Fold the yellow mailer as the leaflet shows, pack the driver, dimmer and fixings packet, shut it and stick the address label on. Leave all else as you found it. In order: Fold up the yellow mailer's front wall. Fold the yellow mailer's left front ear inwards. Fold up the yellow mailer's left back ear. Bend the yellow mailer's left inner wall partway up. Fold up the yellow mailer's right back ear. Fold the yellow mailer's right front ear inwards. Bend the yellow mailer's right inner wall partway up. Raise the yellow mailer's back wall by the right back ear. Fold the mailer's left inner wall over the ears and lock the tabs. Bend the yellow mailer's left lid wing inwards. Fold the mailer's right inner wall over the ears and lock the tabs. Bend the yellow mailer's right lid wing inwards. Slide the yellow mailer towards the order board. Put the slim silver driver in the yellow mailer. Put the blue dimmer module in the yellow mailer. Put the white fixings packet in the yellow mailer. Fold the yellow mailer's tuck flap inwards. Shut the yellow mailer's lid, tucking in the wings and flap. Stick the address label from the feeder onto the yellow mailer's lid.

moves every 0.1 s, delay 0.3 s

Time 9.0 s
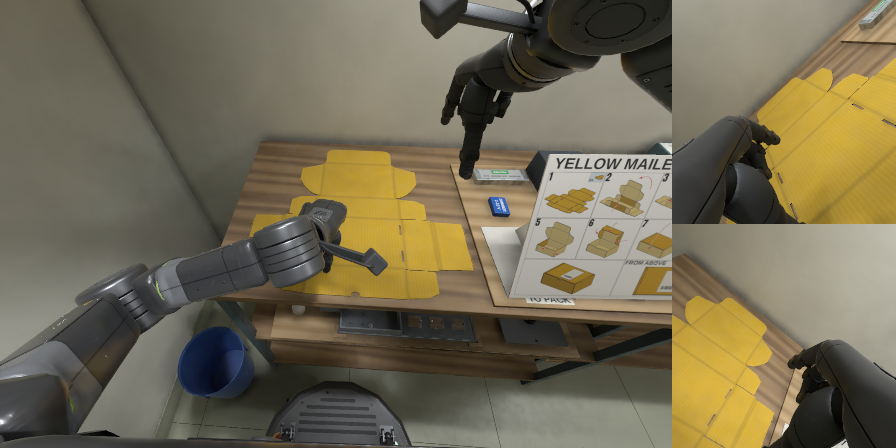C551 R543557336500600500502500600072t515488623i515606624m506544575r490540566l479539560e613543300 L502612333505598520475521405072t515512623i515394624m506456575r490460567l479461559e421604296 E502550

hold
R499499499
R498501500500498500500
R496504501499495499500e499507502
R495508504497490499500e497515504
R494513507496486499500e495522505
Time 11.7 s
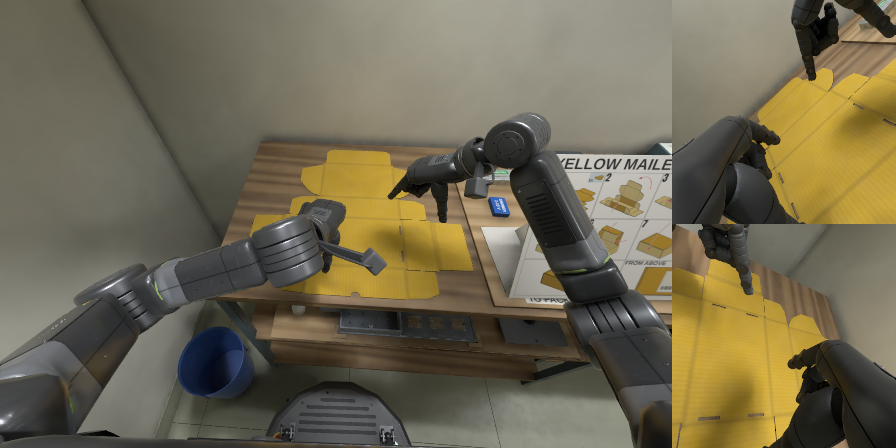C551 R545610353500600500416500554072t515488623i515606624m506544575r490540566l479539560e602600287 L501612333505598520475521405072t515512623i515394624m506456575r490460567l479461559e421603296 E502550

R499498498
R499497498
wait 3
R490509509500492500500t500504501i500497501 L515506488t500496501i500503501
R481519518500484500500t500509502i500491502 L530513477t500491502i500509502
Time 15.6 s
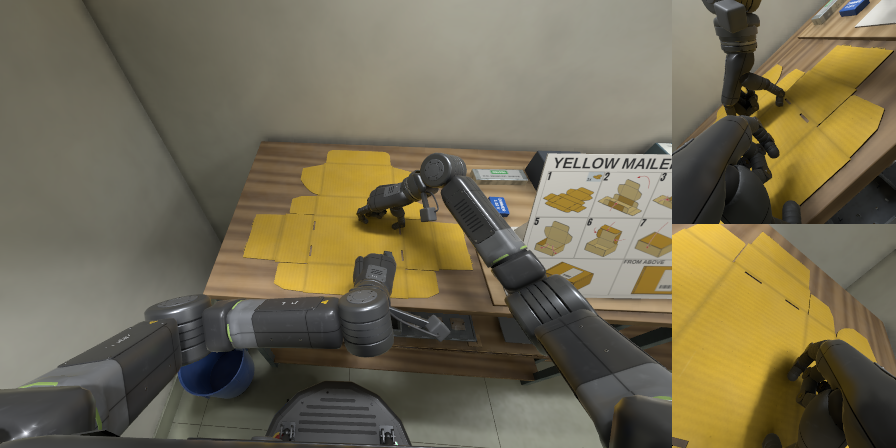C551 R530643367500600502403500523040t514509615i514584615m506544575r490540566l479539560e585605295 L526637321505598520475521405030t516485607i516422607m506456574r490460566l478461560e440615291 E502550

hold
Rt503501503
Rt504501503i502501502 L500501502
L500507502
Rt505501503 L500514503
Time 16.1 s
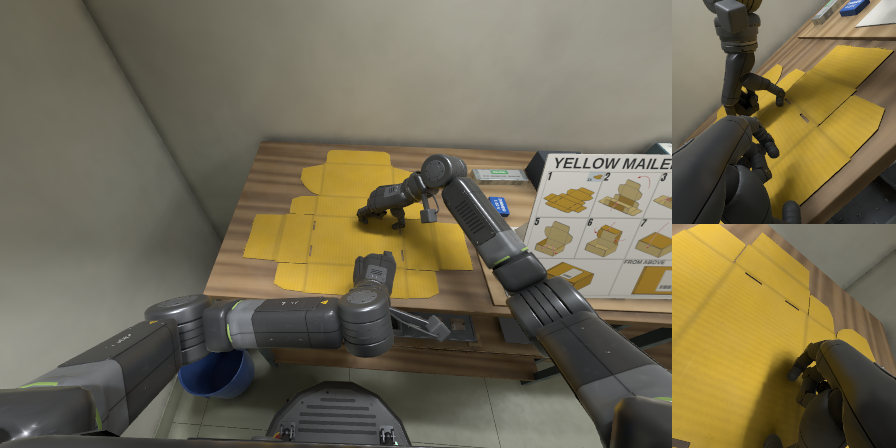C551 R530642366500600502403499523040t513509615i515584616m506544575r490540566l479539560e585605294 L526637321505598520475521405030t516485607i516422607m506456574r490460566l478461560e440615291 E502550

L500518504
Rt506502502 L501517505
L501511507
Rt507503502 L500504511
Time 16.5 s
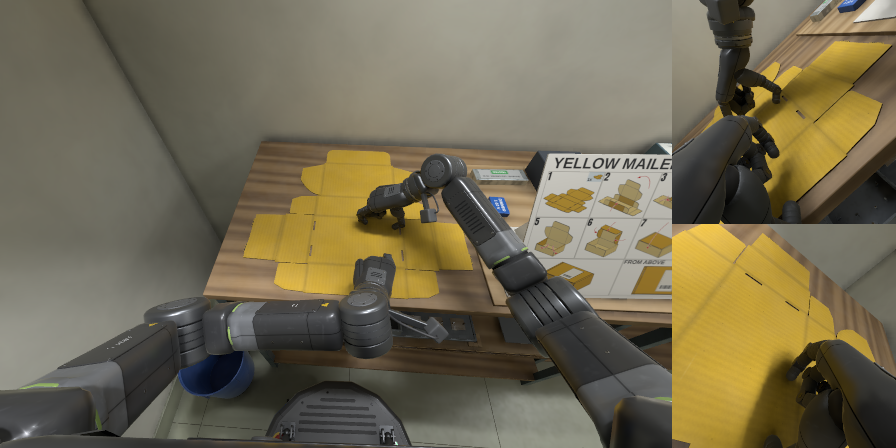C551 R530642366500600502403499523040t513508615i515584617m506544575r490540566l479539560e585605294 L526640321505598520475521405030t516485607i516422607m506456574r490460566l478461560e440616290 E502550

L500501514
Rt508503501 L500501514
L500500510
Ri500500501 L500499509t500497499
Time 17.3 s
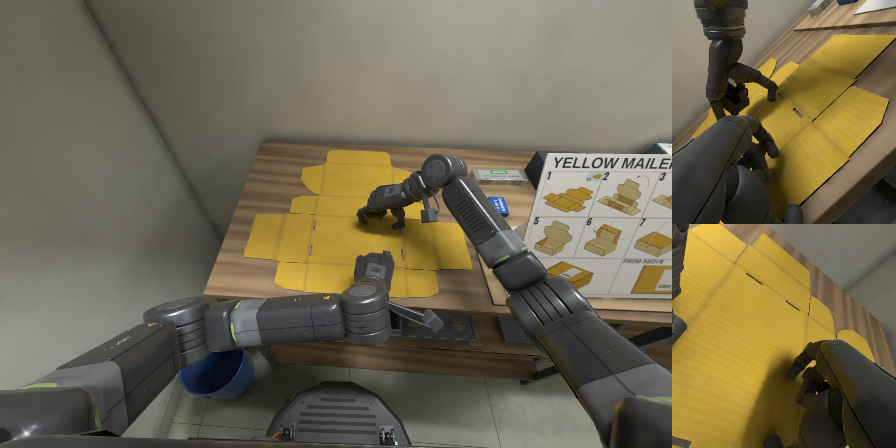C551 R530642367500600503402499522040t513509615i515585617m506544575r490540566l479539560e585605295 L527643326505598519475520405034t517488608i516422607m506456574r490460566l478461560e440615290 E502550

R499521495t510502501 L501481513t498492496
Rt511502501 L501480516t498491495
Ri500498501 L501481520t498490495
Rt512503501 L500483523t498490495
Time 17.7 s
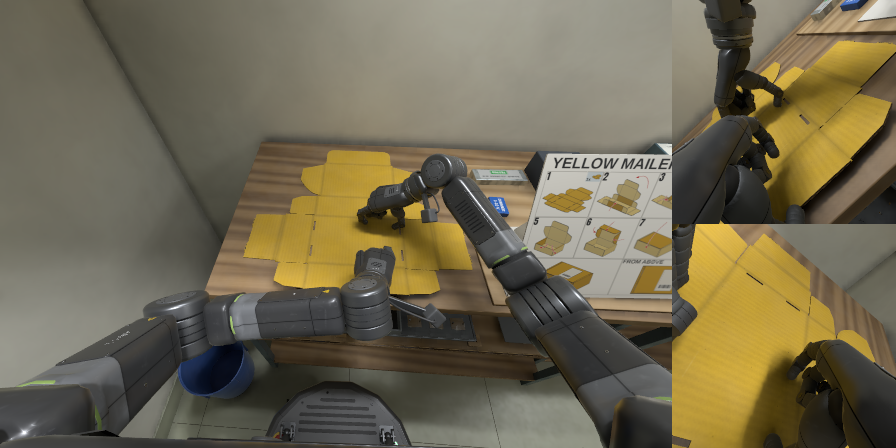C551 R530643367500600503402499522040t513510615i515585616m506544575r490540566l479539560e585605295 L527639327505598519475520405035t517489609i516422607m506456574r490460566l478461560e440614293 E502550

L498487527t497492495
L496492530
Rt509502501 L494498532t498497498
Ri502498501 L491504531t498501500e490492508
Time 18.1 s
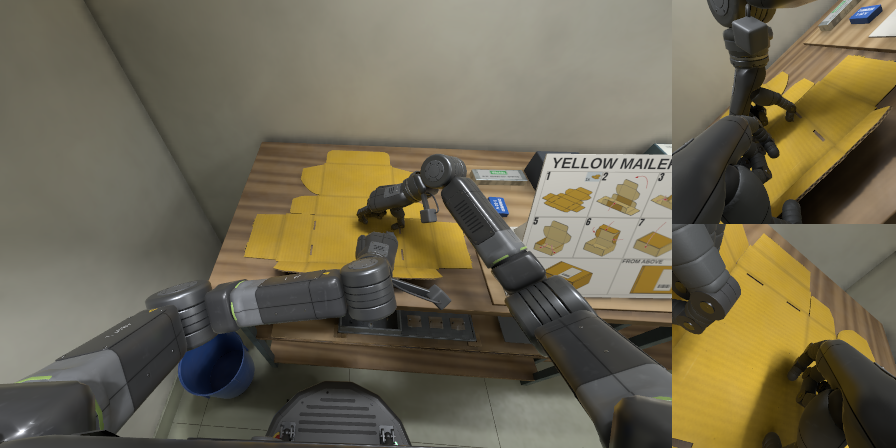C551 R530643367500600503402499522039t514510615i514585616m506544575r490540566l479539560e585605296 L527632330506598519474520405030t516484607i516422607m506456574r490460566l478461560e442611296 E502550

Rt506502501 L481511531
Rt505502501 L470517529t497505501
R500520495t504502502 L461519528t497507502
Rt503502502i501498502 L462511528t498506501
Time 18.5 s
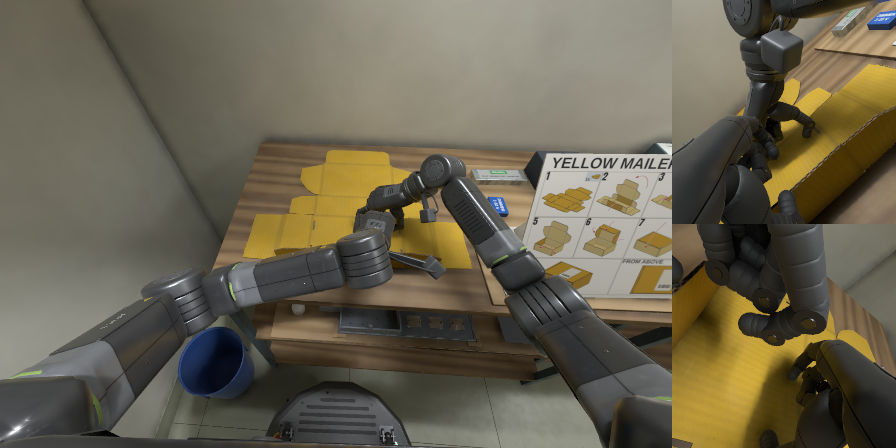C551 R530643367499600502402499522039t519510614i515585616m506544575r490540566l479539560e584605295 L525627341506598520475521406021t517475603i516422607m506456574r490460566l478461560e440607300 E502550

Rt502502502 L466511527t498506501
Rt501503502 L472513524
L483509515
Rt500503502 L492506508
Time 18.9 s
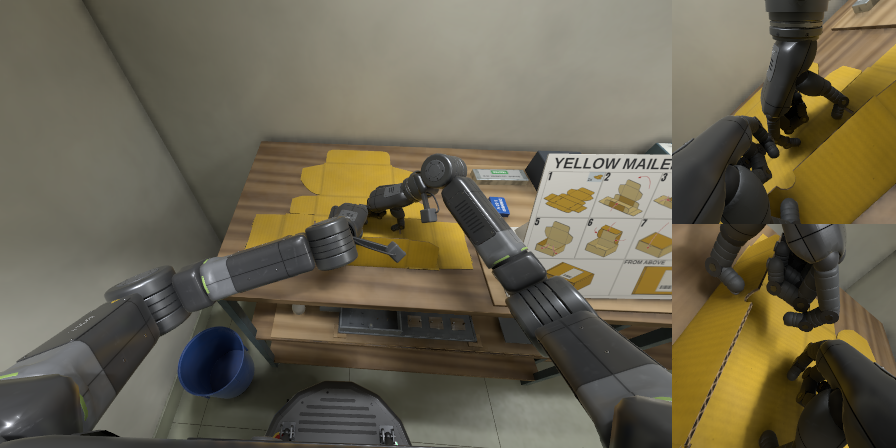C551 R530642366500600502403499522039t518510614i515584616m506544575r490540566l479539560e585605294 L512633351505598520475521405029t515483607i516422607m506456574r490460566l478461560e429606298 E502550

hold
R501521496t500503502
Ri503498502 Lt497499499
Rt499503502 L489502499501503500500e486497497
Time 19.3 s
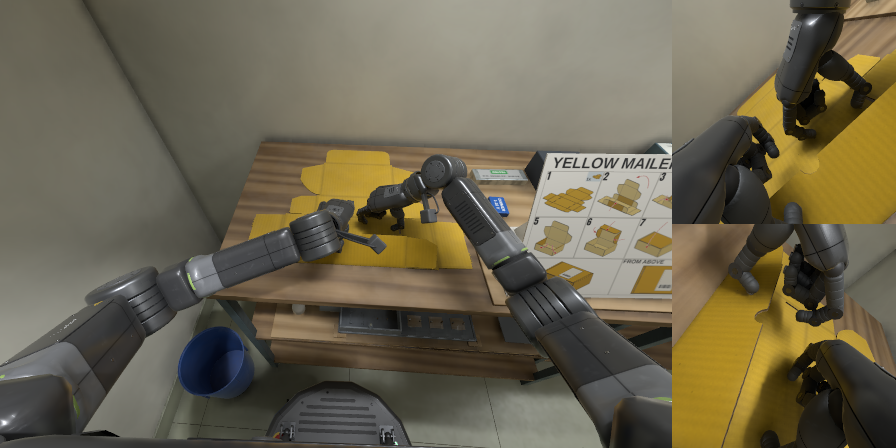C551 R530643367499600502403499523039t517510614i514584616m506544575r490540566l479539560e585605295 L507634355506598520475521405032t517487608i516422607m506456574r490460566l478461560e423605297 E502550

Rt499503501 L478496488503507500500t496498499e467493490
Rt498503501 L470493478504512499500
L468493473502514499500t498499499
Rt497504501 L465498474501515499500
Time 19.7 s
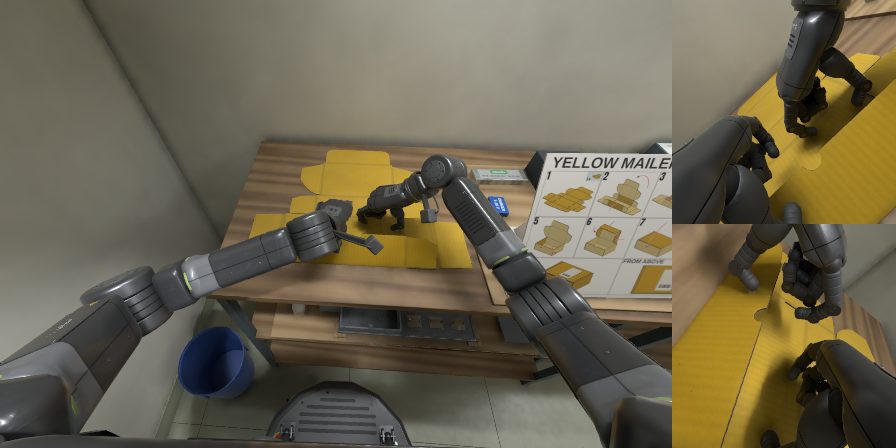C551 R530642367499600502403498523039t517510614i514585616m506544575r490540566l479539560e585605295 L504634354506598520473521406032t516486607i516422607m506456574r490460566l478461560e422604297 E502550

Rt497504501 L463501477501515499500t500499499
Rt496504501 L461505481502515499500t501500499
Ri503498501 L460506485504516497500t502500500
Rt495504501 L468505490504513497500t502501500
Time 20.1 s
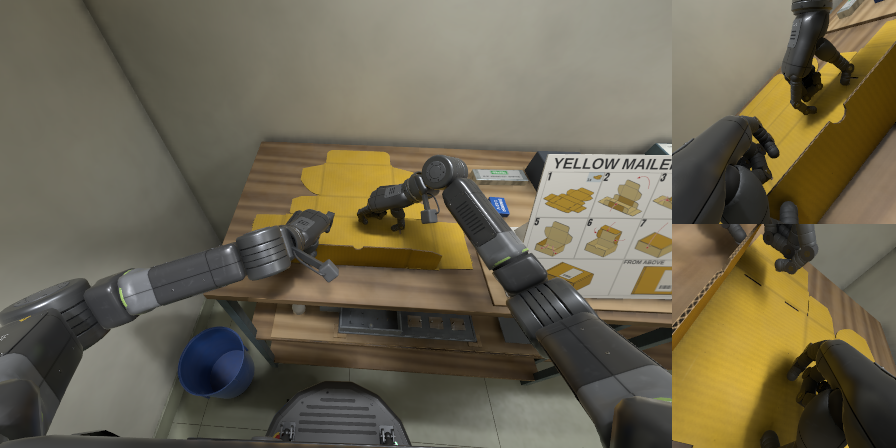C551 R530643366499600502403498523039t517510614i515584616m506544575r490540566l479539560e586605294 L492632343511597522456525414030t513484607i516422607m506456574r490460566l478461560e403600289 E502550

L483503495502507498500
L497501500t501501500
Ri502498502
hold
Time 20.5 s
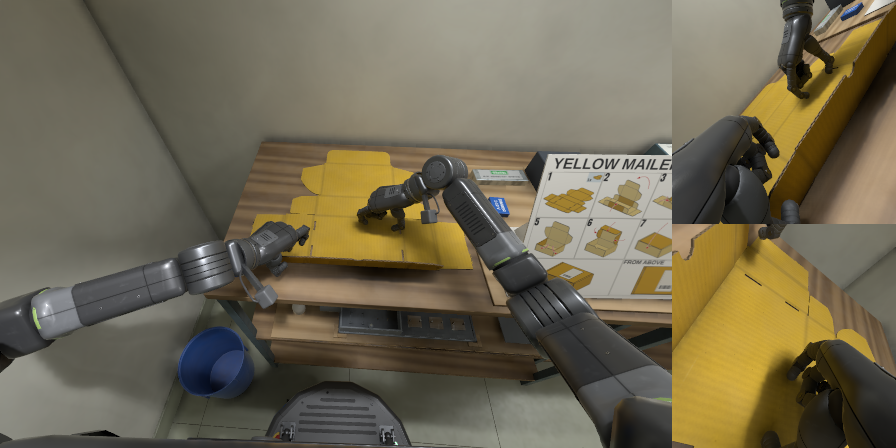C551 R530643366499600502403499524039t517510614i515584616m506544575r490540566l479539560e586605294 L479634337518595525443530424030t515484607i516422607m506456574r490460566l478461560e385590275 E502550

hold
hold
Rt497505501 L501501503
Ri501499502 L502502504
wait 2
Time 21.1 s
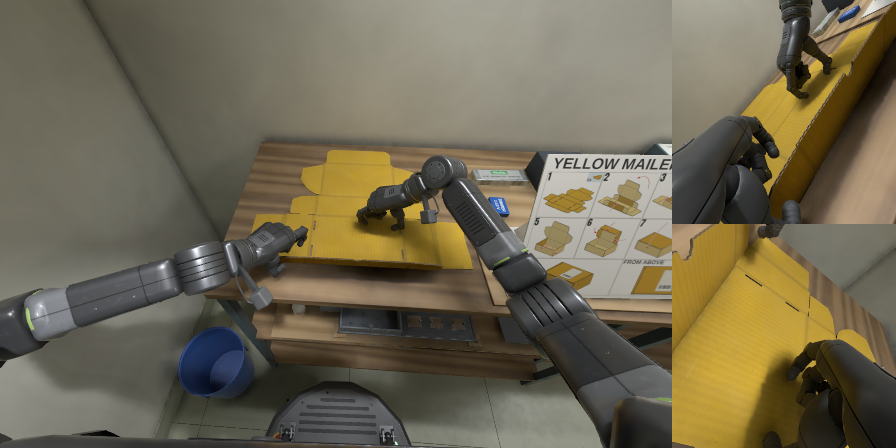C551 R530643366499600502403499523039t515510614i516584616m506544575r490540566l479539560e586605294 L478634337519595524442531425030t516484607i516422607m506456574r490460566l478461560e384589274 E502550

hold
L501502500
L500504500
Ri501500502 L498502509500504500500
L496498522500508500500
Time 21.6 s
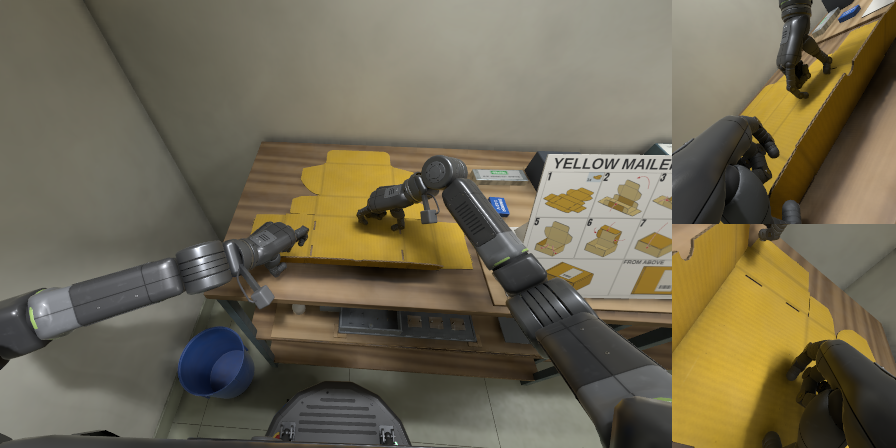C551 R530643366499600502403498523038t515510614i516584616m506544575r490540566l479539560e586605294 L478634337519595524442531425030t516484607i516422607m506456574r490460566l478461560e384589275 E502550

Rt497505501 L499495530500510500500e500477522
L505495530499511500500e505477527
Rt497506501 L512496528499512500500
Ri500500502 L516498525498513501500
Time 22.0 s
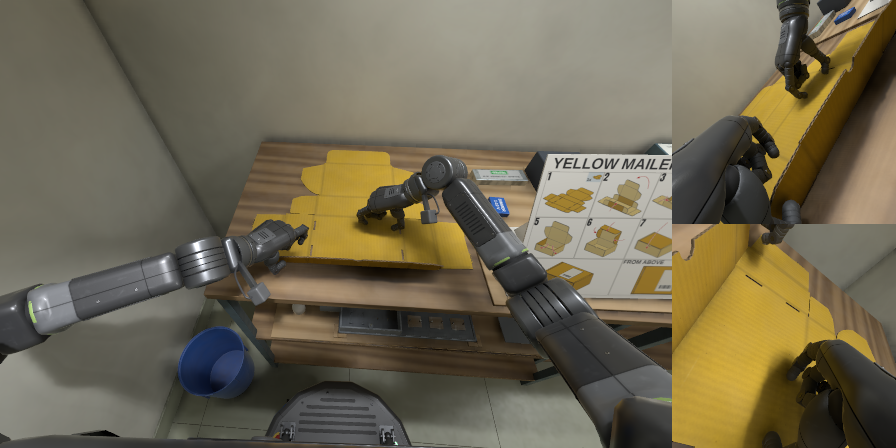C551 R530643366499600502403498523038t515510614i515584616m506544575r490540566l479539560e586605294 L478634341520595524438531428030t516484607i516422607m506456574r490460566l478461560e384587276 E502550

Ri500500503 L521500521498513503500
L524501517497512504500t499500500
L528502511497512504500
L529502505497513504500
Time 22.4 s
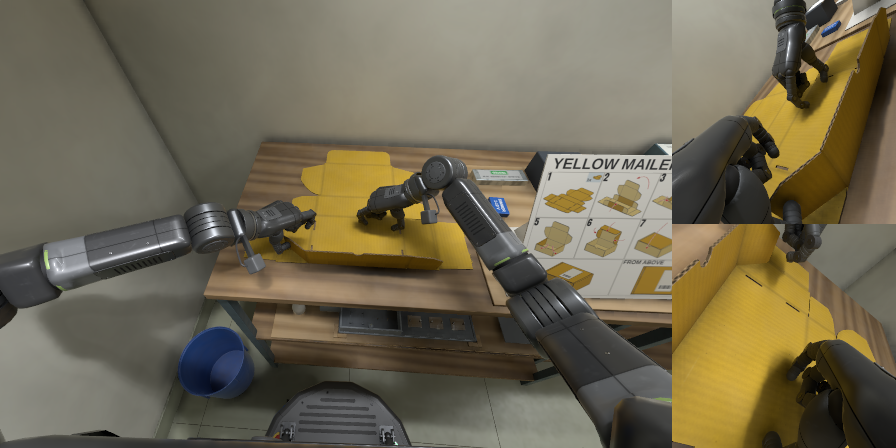C551 R530643366499600502403498523038t515510614i515584616m506544575r490540566l479539560e586605294 L481633351523595519426530439031t516485607i516422607m506456574r490460566l478461560e387578288 E502550

Rt500504501i501502502 L531502498497513505500
Rt501502501 L530503493498512505500t500499500
Ri500503502 L527505489498512504500
Rt501500502i500503503 L522506488498511504500e518498513
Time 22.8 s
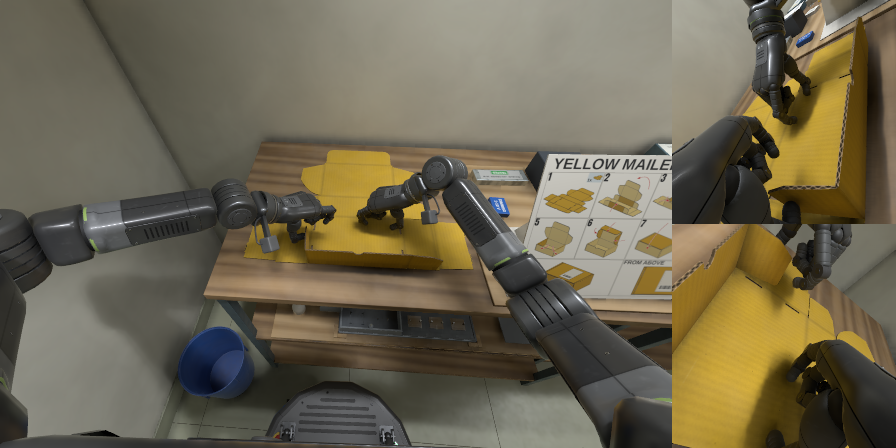C551 R530643366498600502403497523035t513513614i515582616m506544575r490540566l479539560e586606294 L491634355520597512415524452031t516485607i516422607m506456574r490460566l478461560e397573300 E502550

Rt502500502i500503503 L518505486498509503500
Rt502499502i500504503 L514505486499508503500
Rt502499501 L511505486499507502500
Rt502498501 L508504488500506501500t501500500
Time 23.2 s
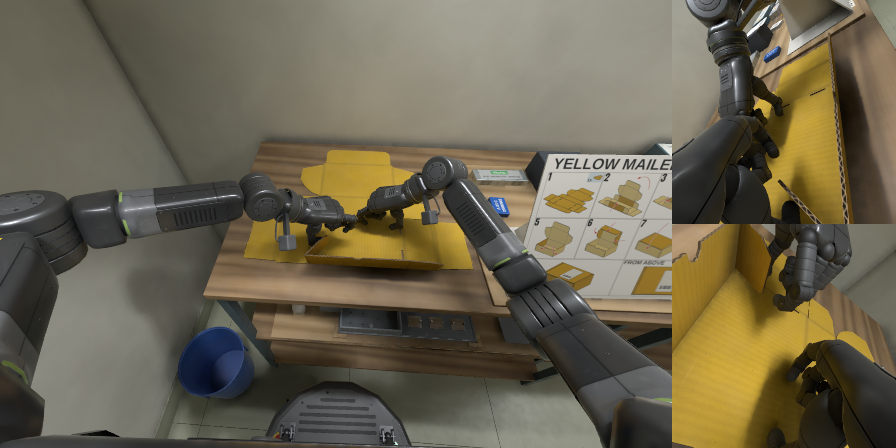C551 R530643366497600502403497522034t513514613i515583616m506544575r490540566l479539560e586606294 L502635350516599506407517467030t515484607i516422607m506456574r490460566l478461560e405572307 E502550

Ri500505502 L504503493500504500500
Rt502497501
hold
Rt502496501i500506503
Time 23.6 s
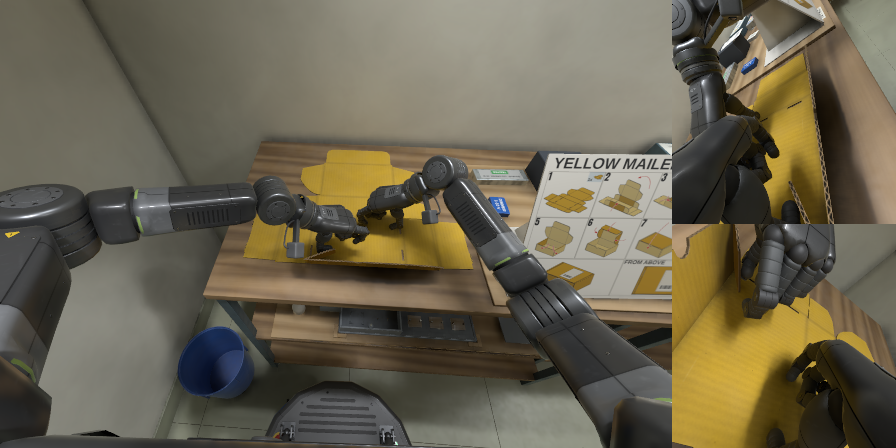C551 R530643366497600502403497522034t513514613i515583616m506544575r490540566l479539560e586606294 L507636344513599504404514476030t515484607i516422607m506456574r490460566l478461560e408572309 E502550

R502520496
Rt502495502i499506503 L496493507
Ri499507503 L489481516
L483470522
Rt502494502i499508503 L481466521500499499500
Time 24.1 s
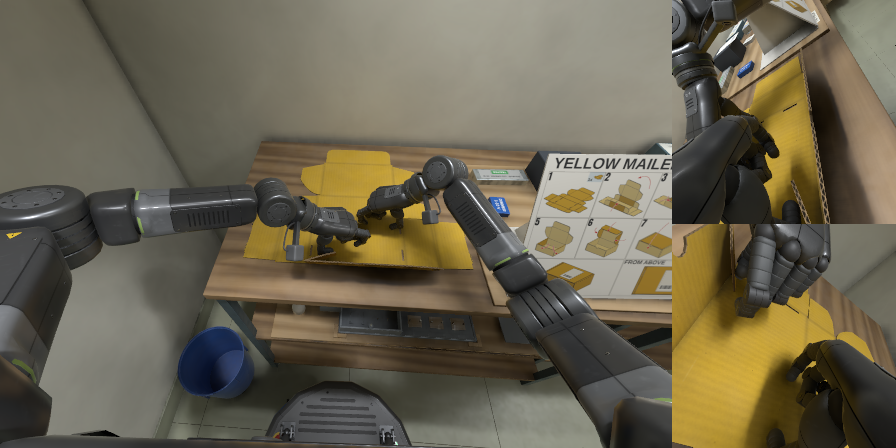C551 R530643366497600502403497522034t513514613i515583616m506544575r490540566l479539560e586606294 L507637343514599504404514478030t516484607i516422607m506456574r490460566l478461560e408572309 E502550

Rt503494501 L479471523500497499500
Ri500509502 L477483529500494499500e491491496
Rt503494501 L474496537500492498500e495499497
Ri500510502 L472504542500492498500e497505497
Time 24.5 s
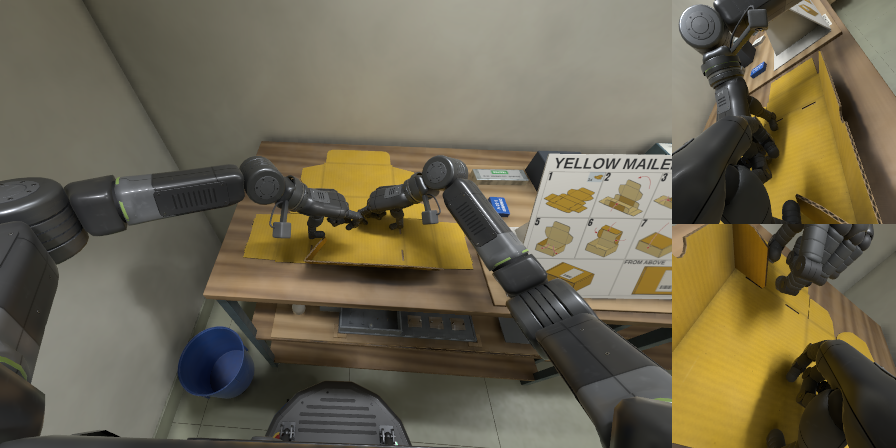C551 R530643366497600502402497522035t513513613i515582616m506544575r490540566l479539560e586606294 L501627350514599504404514477030t516484607i516422607m506456574r490460566l478461560e405568308 E502550

Ri499510503 L471508543500491498500e500509498
R502521496 L471509545501491498500e503510499
Ri499510503 L473512543501491498500e506512500
Rt503495501i499511503 L475518539501493498500e510514502
